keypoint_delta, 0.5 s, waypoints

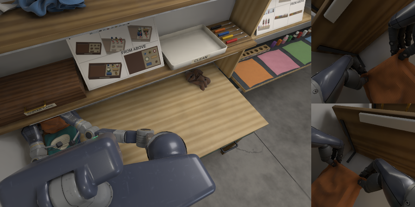R -568 838 482, -77 41 49, -35 -91 22, 1, tips 17 37 124, 22 53 127, 2 52 127, -13 47 122, -27 49 109. L -682 836 427, -42 42 80, 19 91 -37, 2, tips 16 -35 124, 22 -52 126, 6 -53 128, -12 -47 122, -27 -49 109. Base. Camera 1063, -1 84 55, 100 1 0

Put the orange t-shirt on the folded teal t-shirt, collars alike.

R535558405525541483523553485t502536481i497473487m503486492r500499499l500500500 L541559410513539474511551476t503463481i497524487m500516491r500500500l500500500
